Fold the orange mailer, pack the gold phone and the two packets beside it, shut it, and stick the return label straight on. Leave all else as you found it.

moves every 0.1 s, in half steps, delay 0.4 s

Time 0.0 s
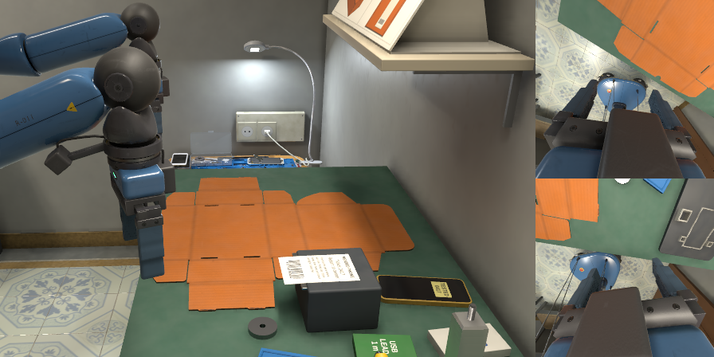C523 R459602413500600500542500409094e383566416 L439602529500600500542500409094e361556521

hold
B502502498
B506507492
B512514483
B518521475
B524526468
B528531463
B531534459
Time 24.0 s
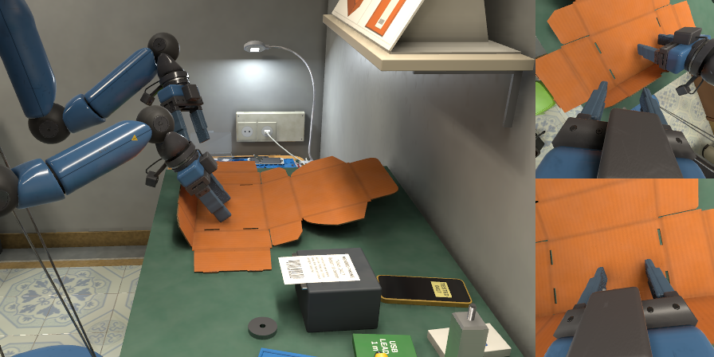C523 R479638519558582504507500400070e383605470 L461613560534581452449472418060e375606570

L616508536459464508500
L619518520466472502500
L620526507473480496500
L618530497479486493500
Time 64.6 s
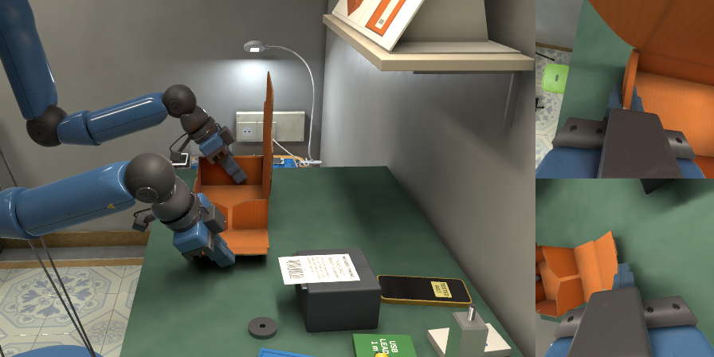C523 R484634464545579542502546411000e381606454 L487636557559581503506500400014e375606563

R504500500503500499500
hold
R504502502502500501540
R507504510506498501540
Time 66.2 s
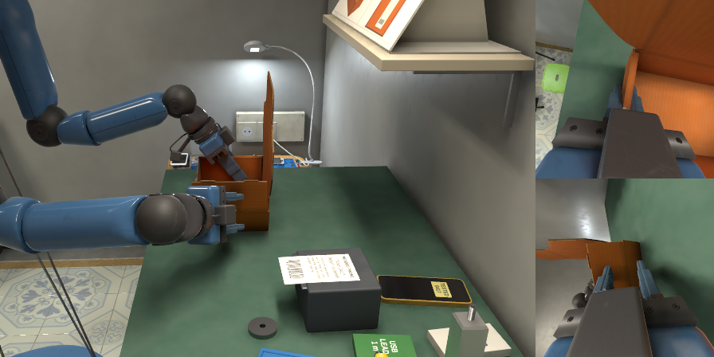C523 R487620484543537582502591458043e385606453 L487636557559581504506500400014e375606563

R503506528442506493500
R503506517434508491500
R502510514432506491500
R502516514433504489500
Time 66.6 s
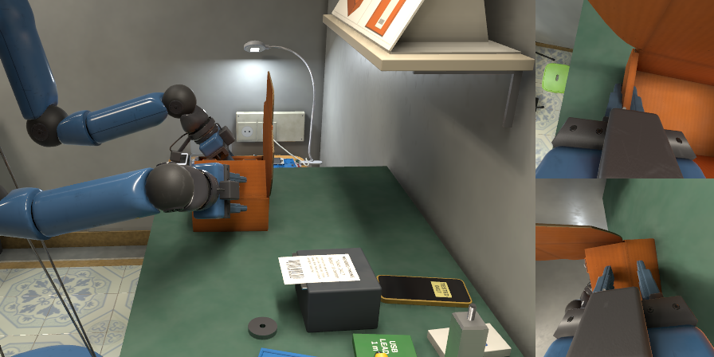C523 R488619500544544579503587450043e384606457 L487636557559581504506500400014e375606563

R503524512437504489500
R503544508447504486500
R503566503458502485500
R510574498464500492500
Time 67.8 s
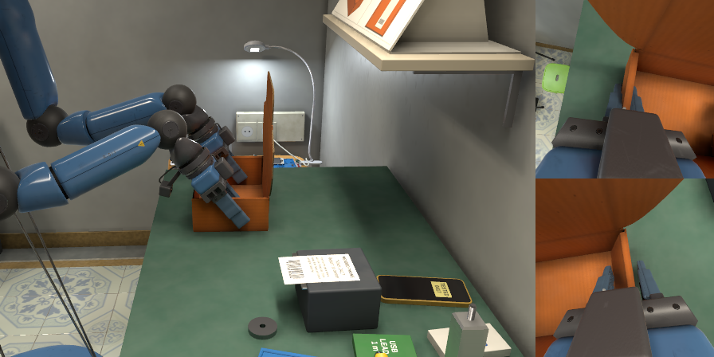C523 R490634502562578495505490401044e385605468 L487636557559581504506500400013e375606563

hold
R503502499500500500468
hold
hold
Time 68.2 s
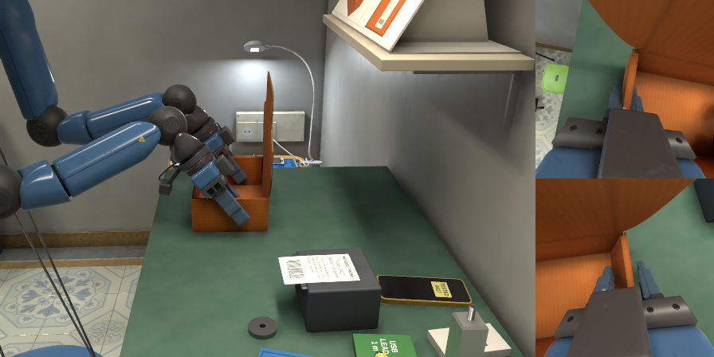C523 R490633501562578491505485401044e386605469 L487636557559581503506500400013e375606563

hold
hold
L504520502
R503510503
R502516505496502500500
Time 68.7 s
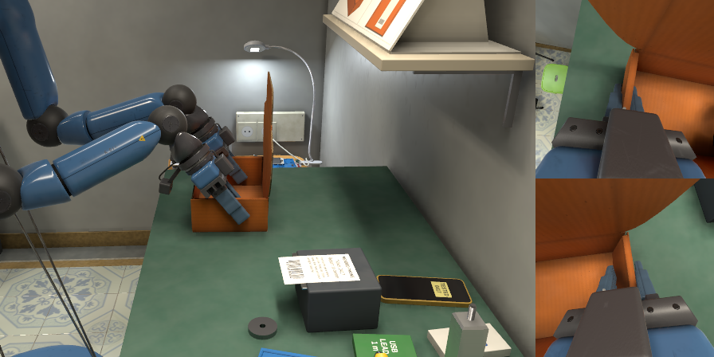C523 R490633502562578492505486401031e386605469 L487636557559581503505500400014e375606563

R500526504497502501495
R501534503
R501540503
hold
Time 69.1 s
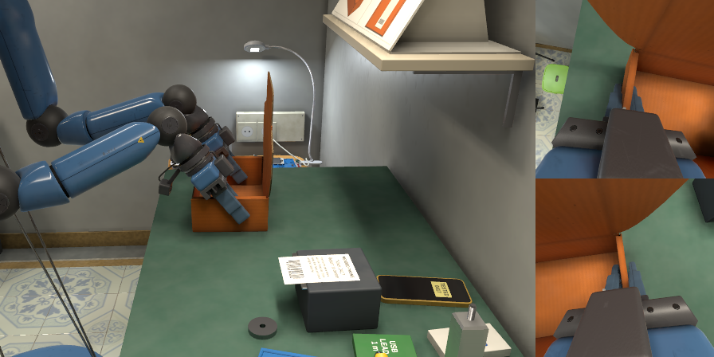C523 R490633500562578493505487401016e385605468 L487636557559581503505500400013e375606563

R500534504
hold
hold
hold
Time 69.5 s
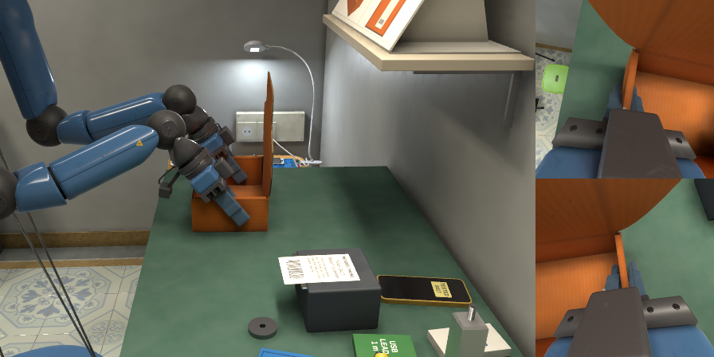C523 R490634500563577494504489401017e385605468 L487636557559581503505500400013e375606563

hold
R500536504497502503507
R500542504
R500546504497502503500
R502550505
R502548505
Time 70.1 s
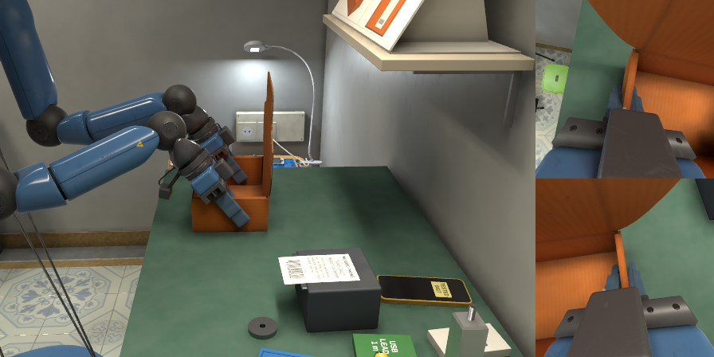C523 R490634500563577494505489401017e385605468 L487636557559581503505500400013e375606563

R502550505
hold
R507506503500500500500 L507506503499500502500
hold
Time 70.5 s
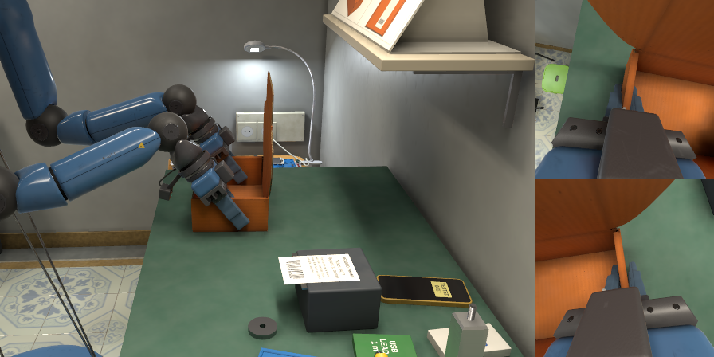C523 R490636500561579495504490401017e385605468 L487636557559581503506500400013e376606563

R510504502 L507506503
hold
hold
R500504500500500496540 L501506498502500496516
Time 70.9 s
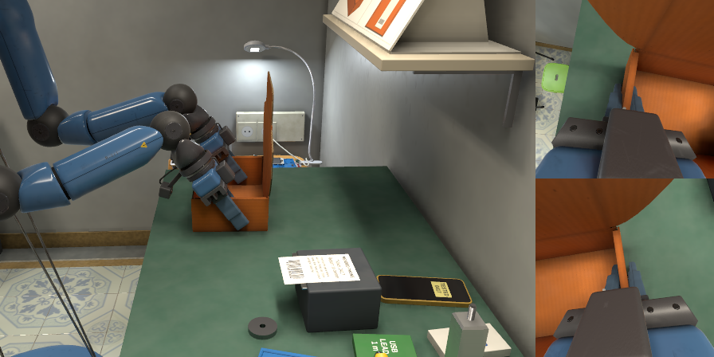C523 R490636501559581496504492400016e386605468 L487636558559581503505500400014e376606563

R501506503504498495540 L503508499502500496500
R501506503506498496540 L503508499500500496500
R502506501504498495540
R502506501503498495540 L503510499500500496500
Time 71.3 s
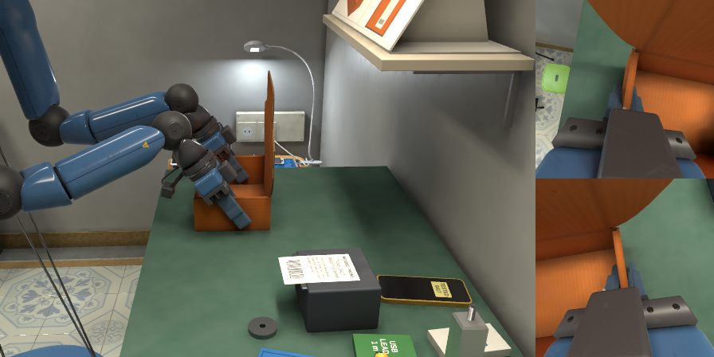C523 R490636501560580496504492400016e386605468 L488636558559581503505500400013e376606564

R501508503504498495540
R501510503506500496540 L503510499502502496500
R497502501503500497531 L500504500
R483464499 L487468499500500496500
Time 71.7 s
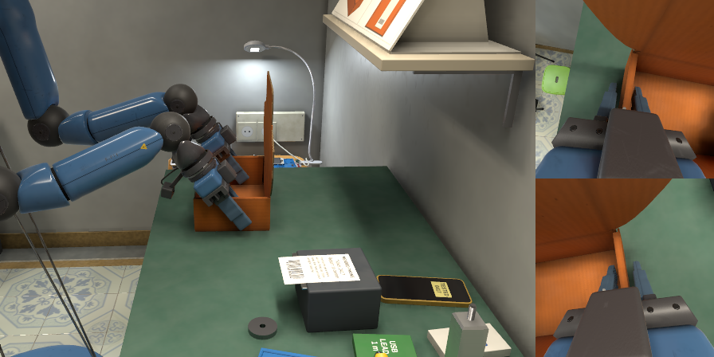C523 R491635501561579499504495400038e385605467 L488636558560580503505500400029e375606563

R467420496502500496500 L472428498
R453400487 L459406503
R447406471502504501500 L456410515
R452434438501512507500 L466438550
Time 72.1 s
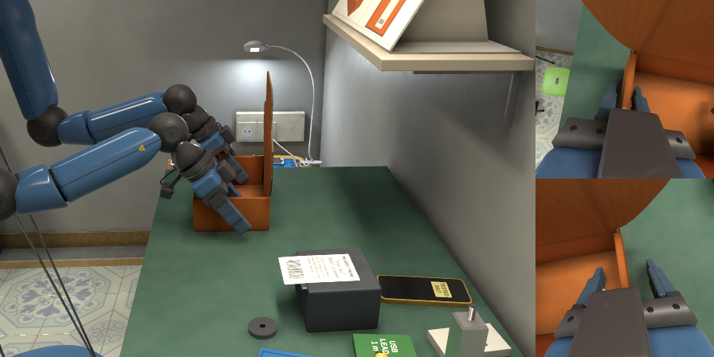C523 R490634501561579501504498400081e384605467 L487635558561580503504500400029e375606563

R459464408501518512500 L479468585
R464482396500520513500 L489490601
R464488391500520513500 L492498604
R464488387500522513500 L493500607
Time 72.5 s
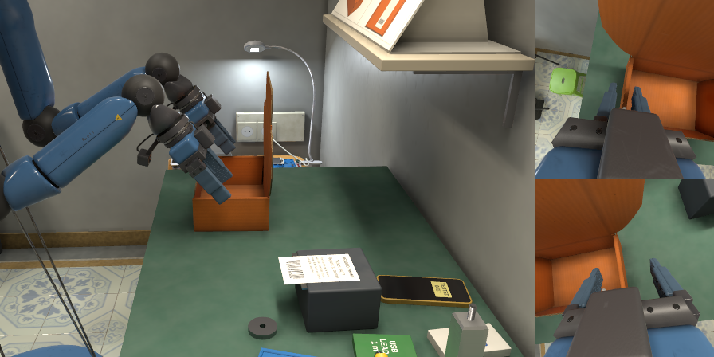C523 R480614496562579501502500400087e381606465 L479616560562578503504500400029e372607564

R463488388502522514500 L491498606
R463488388502522514500 L492498604
R466488396501520512500 L493500596
R479494435500514509500 L497502560
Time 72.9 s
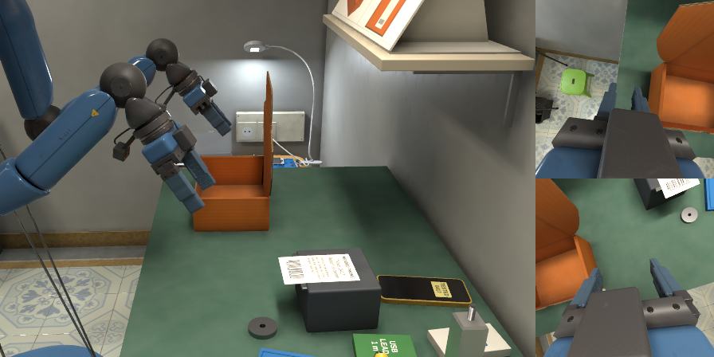C523 R472610473553584493487500401087e378607461 L476613583562578502504500400029e371607567

R493498477498506504500
hold
hold
L498500499
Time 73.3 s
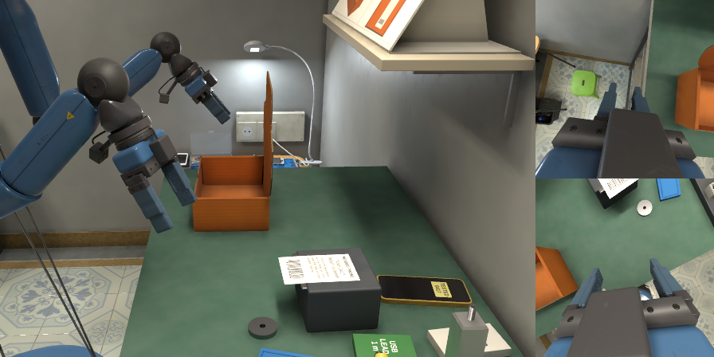C523 R465607451544589487473500404087e378607458 L475613604562578502504500400029e375606572

hold
R498500499 L498500499
R497498497 L496498498
R497498497 L496498498
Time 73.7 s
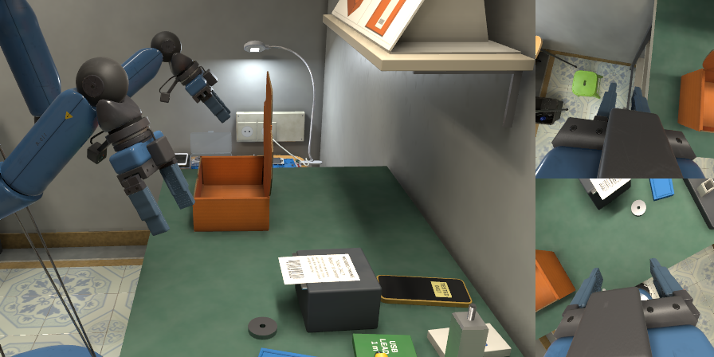C523 R464607450543589486471499404087e378607457 L475613605562578503504500400029e375606573

hold
hold
hold
B501494508
B503483523
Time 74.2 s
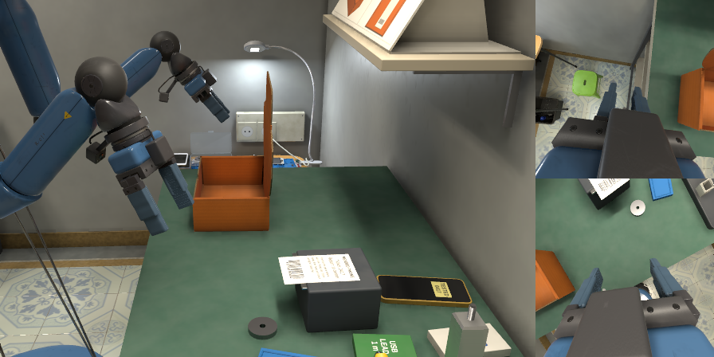C523 R464607449543589486471499404087e378607457 L474613605562578503505500400029e375606573

L499498497 B507470539
L501496494502500501500 B509459552
B511452561
B512450565
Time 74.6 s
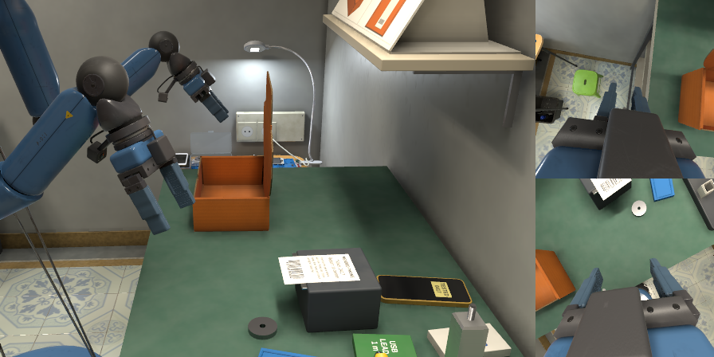C523 R465607450544589487473499404087e379607457 L473613606562578504506500400029e374606572

B512451563
B510457557
B508466547
L498502504 B506477533
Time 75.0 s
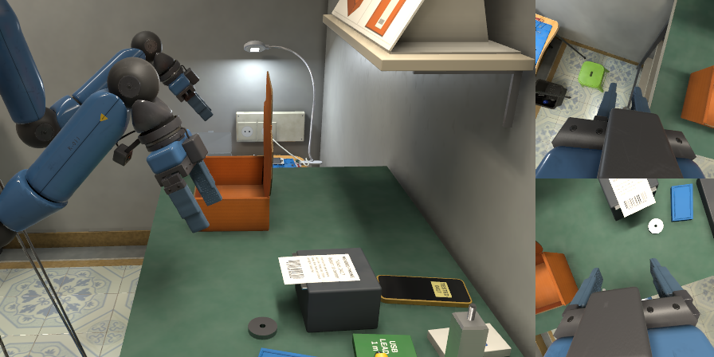C523 R479607453545589494489499401087e391607447 L461613608560578515523500403029e370606560

R497498503 B503489516
hold
hold
hold
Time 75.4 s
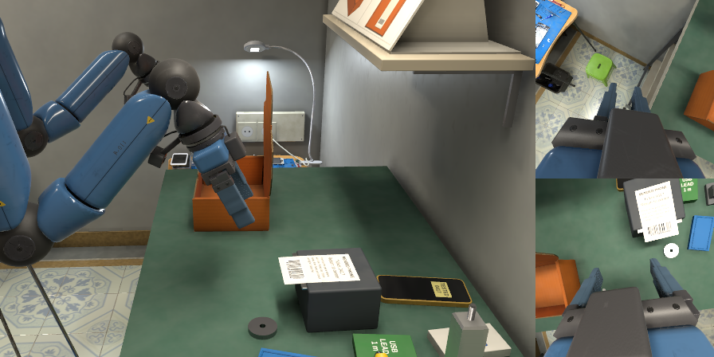C523 R493607458545589502506499400087e408607437 L450613608557578524538501408029e367606545

hold
hold
hold
hold
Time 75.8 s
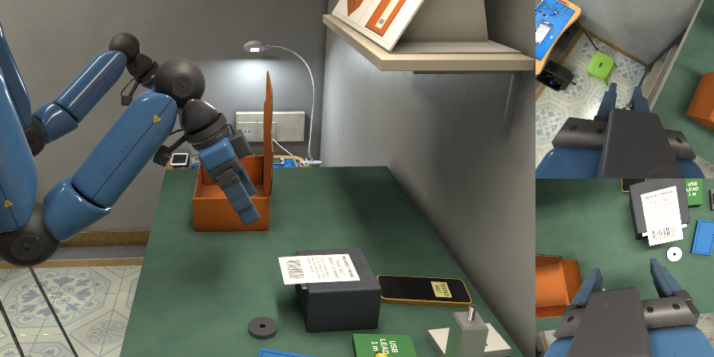C523 R494607460545589502507499400087e411607437 L448613609557578525540500408029e367606543

hold
hold
R548502500500504500500
R600506498501508498500
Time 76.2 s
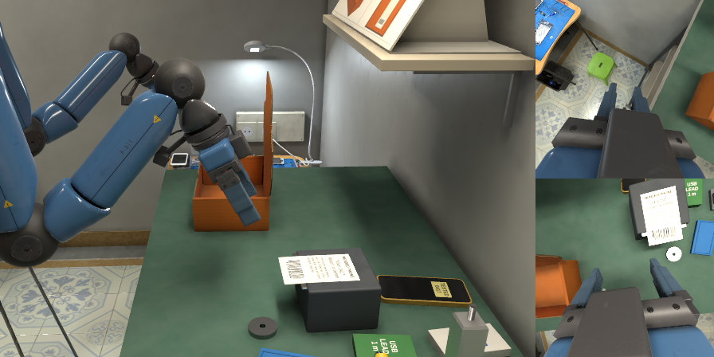C523 R494607459545589502507499400087e411607437 L448613608557578525540501408029e367606543

R620508498501510498500
R620508498501510498500
R616508496501508498500
R613510495502508501500
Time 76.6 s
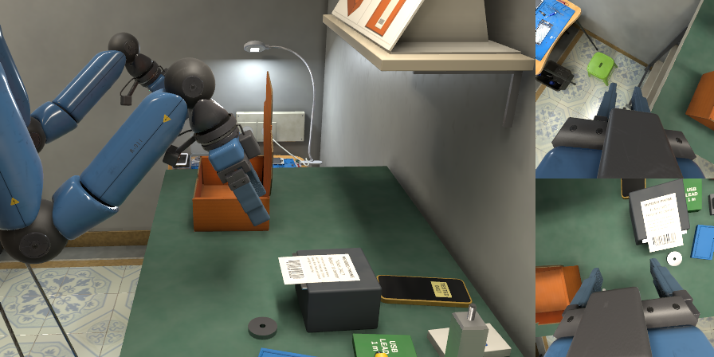C523 R501607460546589502505499400087e414606438 L448613609557578525540500408029e367606543

R611518488502508501500
R610528482501506503500
R605540473499506506500
R601546467501504507500
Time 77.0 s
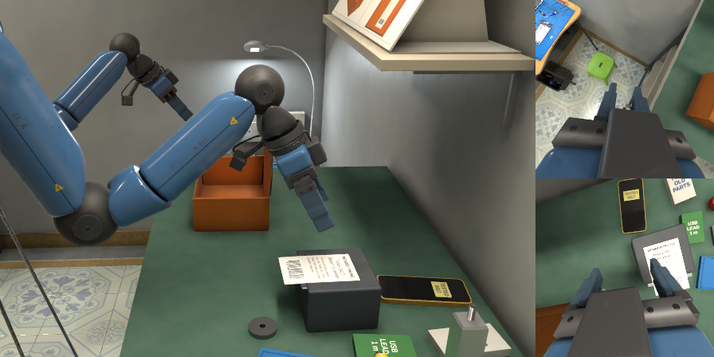C523 R527610459546589499498500400087e433601442 L448613609557578525540500408029e367606543

R595546467501504507500
R586544467501504507500
R554530479502502505500
R519510491
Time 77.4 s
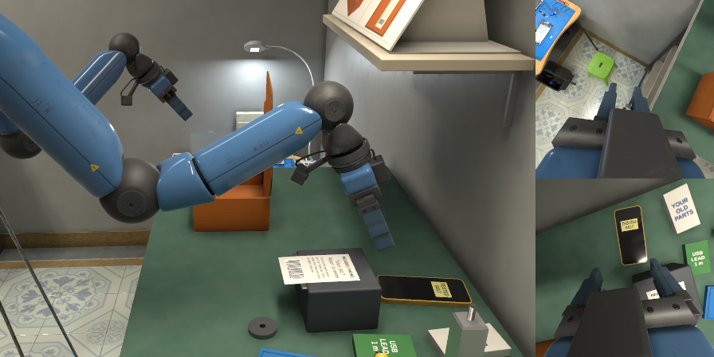C523 R551617454542591497493500400087e450592442 L448613609557578525540500408029e367606543

hold
hold
hold
hold
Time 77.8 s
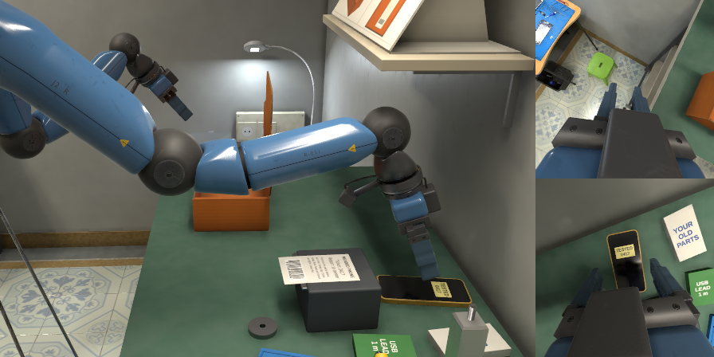C523 R566626449537593497492500400087e465579441 L448613608557578525540500408029e367606543

R504526500498500504500
R509548500499500506500
R507556499
R505552498501500503500
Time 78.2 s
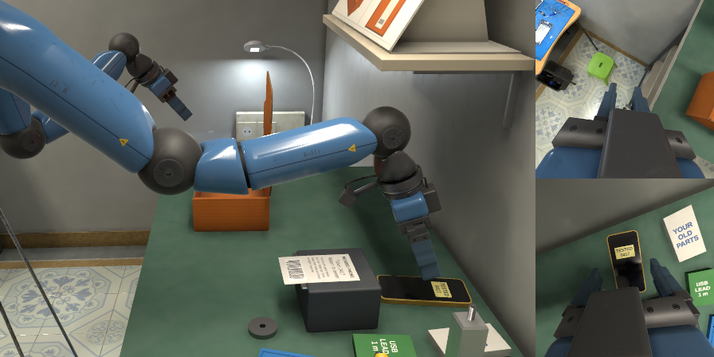C523 R566625449537593497492501400087e465579440 L448613609557578525540500408029e367606543

R500536500
R500514500
R498506499
hold
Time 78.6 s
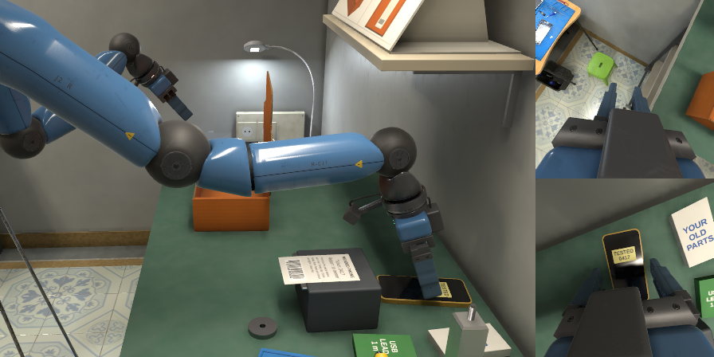C523 R567636449534594497492500400087e468576441 L448613609557578525540500408029e367606543

hold
hold
R500500500500500500495
hold
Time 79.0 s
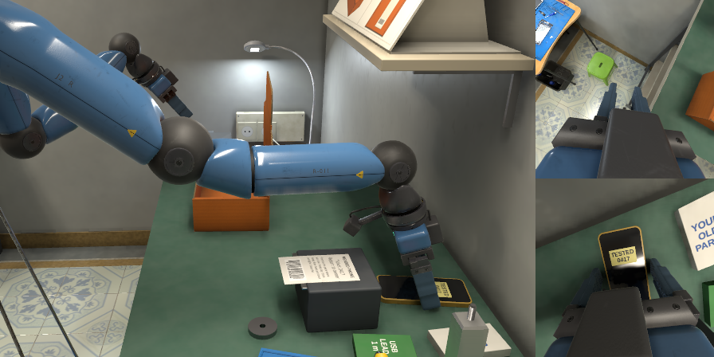C523 R567639449534594497492500400087e469575441 L448613609557578525540500408029e367606543

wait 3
R500498500500500500495
hold
R500498500500500500495
hold
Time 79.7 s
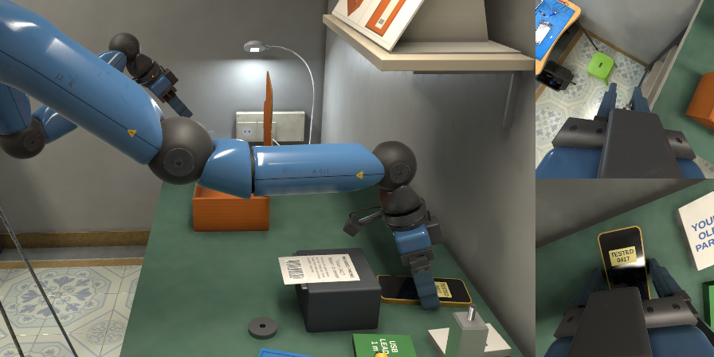C523 R567639449534594497492500400082e469575441 L448613609557578525540500408029e367606543

R500500500500500500495
hold
hold
hold
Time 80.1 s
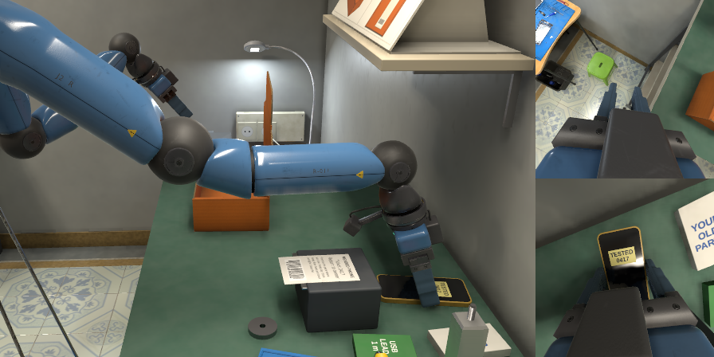C523 R568639449534594497492500400072e469575441 L448613609557578525540500408029e367606543

hold
R498462523
R494426550
R490424579
R477444593
R447456572500496500500
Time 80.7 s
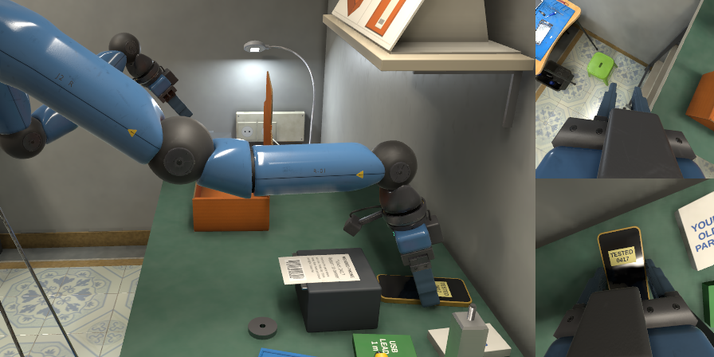C523 R568639449534594497492500400072e469575441 L448613609557578525540500408029e367606543

R417460541500494500500
R397466512500492500500
R390468495500490500500
R388472490500490500500
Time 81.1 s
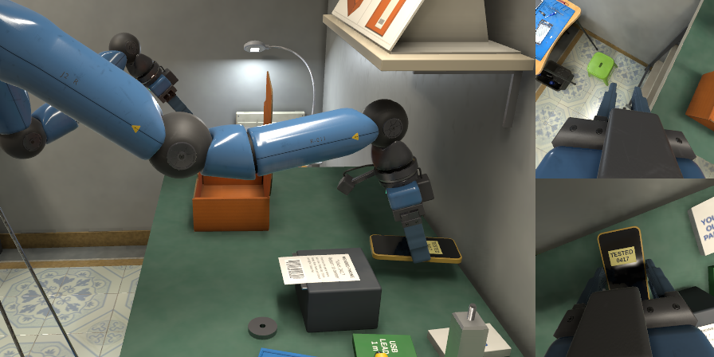C523 R565625464534594497492500400072e467575448 L448613609557578525540500408029e367606543

R388474490500488500500
R387480487499476502500
R388484486499464502500
R389488484500454500500
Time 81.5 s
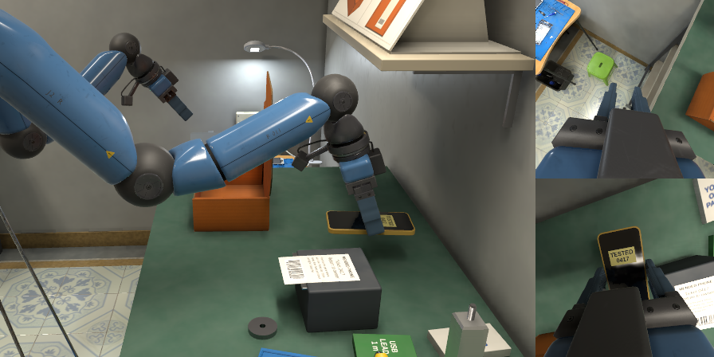C523 R544617469534594499497500400072e452589448 L448613609557578525540500408029e367606543

R386490485501444498500
R387492496501436494500
R390492515502434490500
R397492541502432490500
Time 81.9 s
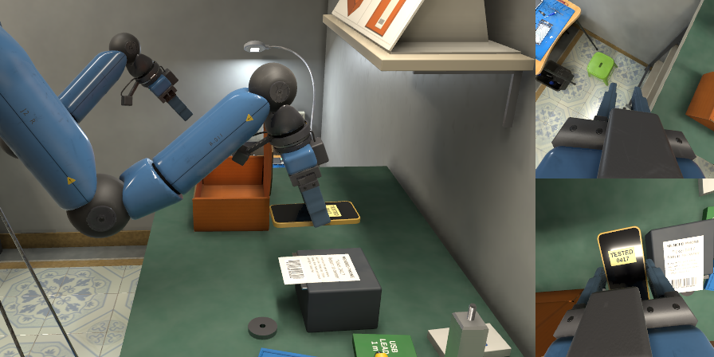C523 R519613467534594505515500401072e435600443 L448613609557578525540500408029e367606543

R409492564502432490500
R428496584502436492500
R448500597500442496500
R473504606500448500500
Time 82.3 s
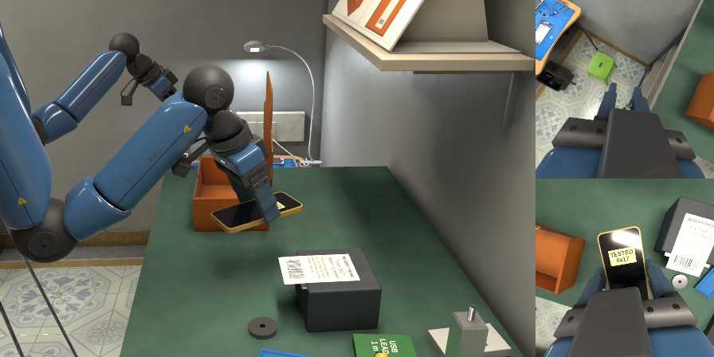C523 R495611467533592521557499418072e416606437 L448613608557578525540500408029e367606543

R493508611498456504500
R504510614496460505500
R508510616493462506500
R509512614492462507500
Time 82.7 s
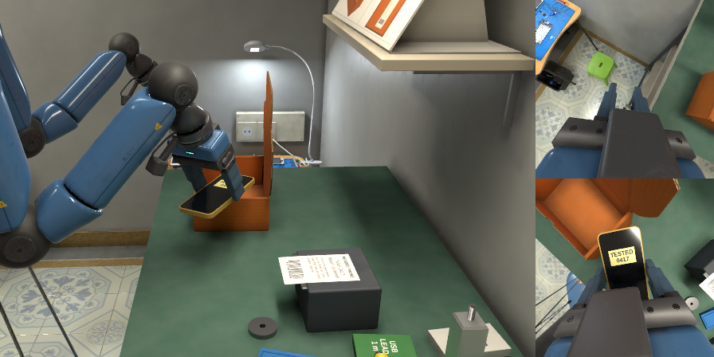C523 R479610484524590535588495453072e409607437 L448613609557578525540500408029e367606543

R509518610492464507500
R514540594497474503500
R516568571500484500500
R512592541
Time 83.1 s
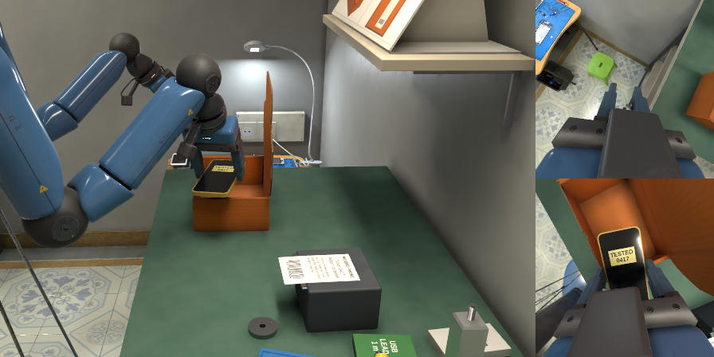C523 R478612509509592537599497483072e421604448 L448613609557578525540500408029e367606543

R508598517
R503572503
R503538499
R503514499
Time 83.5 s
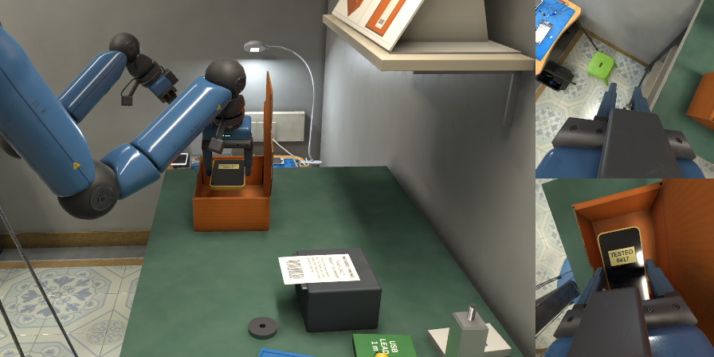C523 R481622529498594534600500503072e428599459 L448613609557578525540500408029e367606543

R500504500
hold
hold
R500500500500500500512
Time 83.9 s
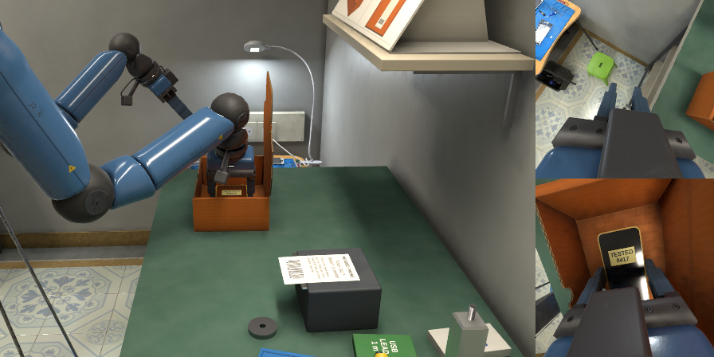C523 R482638531499594534600500504072e426600458 L448613608557578525540500408029e367606543

hold
hold
hold
R499490497
R497448497
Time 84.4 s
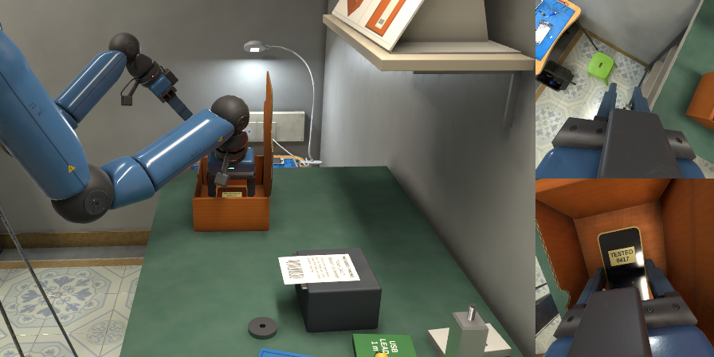C523 R482638531499594534600500504072e426600458 L448613609557578525540500408029e367606543

R494406495
R490394480502506501500
R487404457503514499500
R497430426503528497500
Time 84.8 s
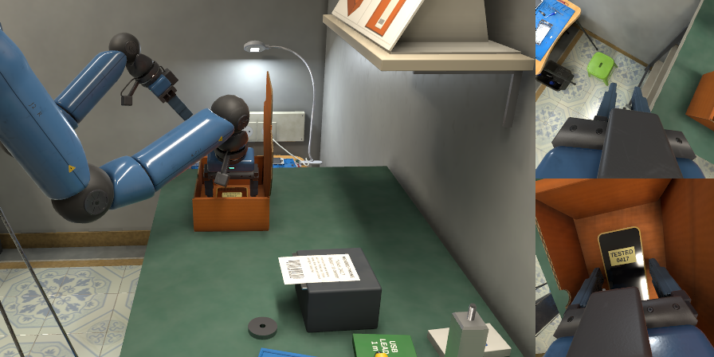C523 R482637531499594534600500504084e426600458 L448613609557578525540500408029e367606543

R509456399507540499500
R517472387510546498500
R518476385509548495500
R521476384509548495500
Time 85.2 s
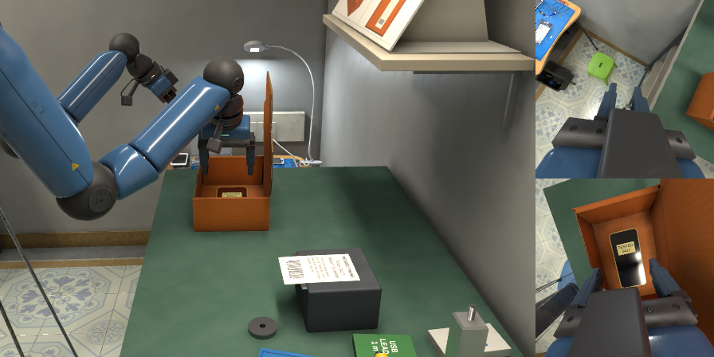C523 R480617526501594535600499499084e427599458 L448613609557578525540500408029e367606543

R526478386508548497500
R539484392505544498500
R552488396503540499500
R570494405500536500500
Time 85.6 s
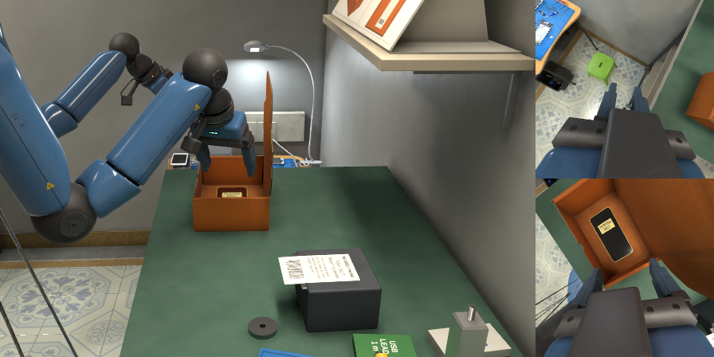C523 R483609503516591539594498466084e421604446 L448613608557578525540500408029e367606543

R584500413498530504500
R590506420497526505500
R592506424498524504500
R592508424497524501500
